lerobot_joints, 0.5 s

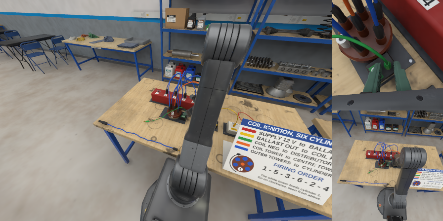R joints -3 35 102 61 36 -106, 504 107 59, 31 53 -79, 86 -50 0, 21. Torso joints 453. Base. Head 22 44. Camera -92 30 658, 67 26 -70, 37 -93 0
{"j1.pos": -3.1, "j2.pos": 35.3, "j3.pos": 102.1, "j4.pos": 60.8, "j5.pos": 36.1, "j6.pos": -105.5, "grip.pos": 19, "t1.pos": 453.1, "forward.pos": 0.0, "left.pos": 0.0, "turn_left.pos": 0.0, "pan.pos": 21.6, "tilt.pos": 44.2}

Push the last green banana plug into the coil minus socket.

{"j1.pos": -6.8, "j2.pos": 27.2, "j3.pos": 105.9, "j4.pos": 46.1, "j5.pos": 31.1, "j6.pos": -78.1, "grip.pos": 17, "t1.pos": 453.3, "forward.pos": 0.0, "left.pos": 0.1, "turn_left.pos": 0.0, "pan.pos": 21.6, "tilt.pos": 44.2}
